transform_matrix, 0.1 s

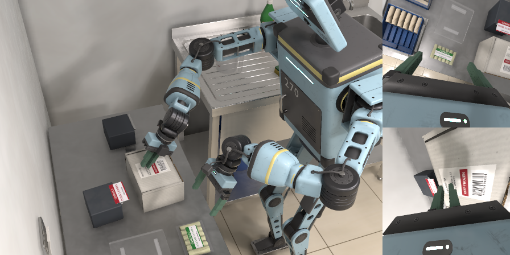R 661 -70 130, 58 1 -82, -82 1 -58, 13. L 556 213 204, 49 4 -87, 7 -100 -1, 110. Base. Camera 952 1049 1329, -29 -69 -67, -92 38 0
right matrix: -0.001 -0.818 0.576 0.661 -1.000 0.007 0.008 -0.070 -0.010 -0.576 -0.818 0.130; gripper: 0.013
left matrix: 0.868 0.069 0.491 0.556 0.057 -0.998 0.039 0.213 0.493 -0.006 -0.870 0.204; gripper: 0.110
base: 0.000 0.000 0.000

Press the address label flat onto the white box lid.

right matrix: -0.002 -0.818 0.575 0.647 -1.000 0.007 0.008 -0.070 -0.011 -0.575 -0.818 0.124
left matrix: 0.869 0.069 0.491 0.556 0.057 -0.998 0.039 0.213 0.492 -0.006 -0.870 0.204
